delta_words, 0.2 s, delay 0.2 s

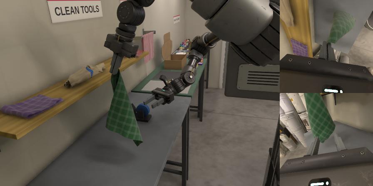R 16 439 912, -73 13 -67, -68 0 74, 44. L -113 210 745, -39 92 2, 82 36 -45, 2. Base. Camera 637, -3 38 92, 100 8 0

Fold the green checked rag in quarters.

R left 7 up 1 near 2 ccw 4 close 3 L right 4 up 3 near 2 tipnear 3 cw 14 close 2 B500500500
